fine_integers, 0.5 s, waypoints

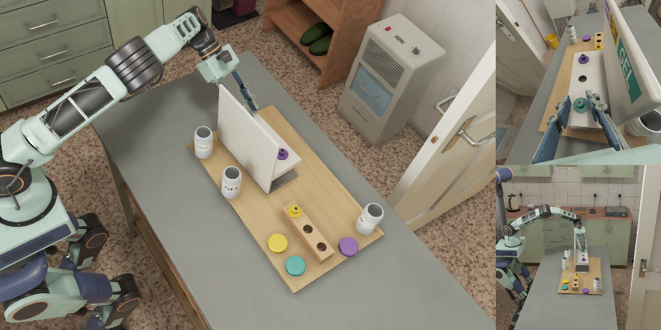R 655 -27 144, 23 -70 -68, -95 -31 0, 37. Base. Camera 110 -702 1142, 36 42 -83, 83 -55 8
65527,-2706,14436,20378,-14726,8918,3726,0,0,0

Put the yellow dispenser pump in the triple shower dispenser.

67583,-5968,19746,21404,-13675,9367,3726,-3,-1,0
